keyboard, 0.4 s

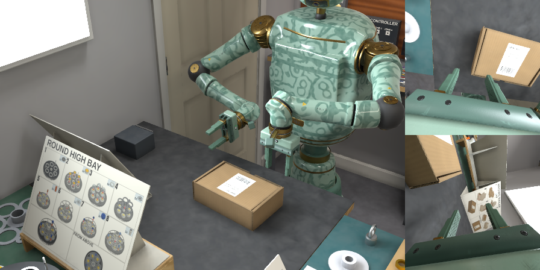R -2 867 1464, -72 17 -67, -11 -98 -14, 60. L 202 816 1195, -1 100 -1, -74 0 67, 60. Base. Camera 1000, -2 50 87, 100 4 0

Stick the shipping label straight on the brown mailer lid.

L> d2 r1 s1
